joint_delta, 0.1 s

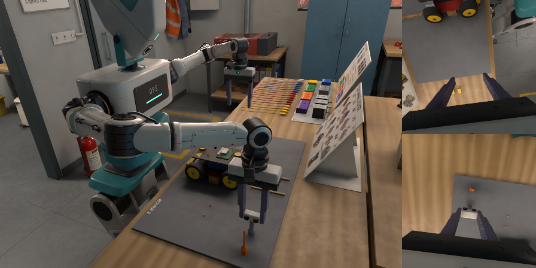R joints 100 28 -106 68 -78 83 -51, 576 -198 87, 0 0 -100, -100 1 0, 47. L joints 115 83 -96 121 103 -105 129, 340 379 176, 0 0 -100, -100 1 0, 84. Torso joints 367. Base. Camera 732 -789 658, -41 79 -46, 90 43 -5

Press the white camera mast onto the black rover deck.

R524500508517511522542490 B500500500
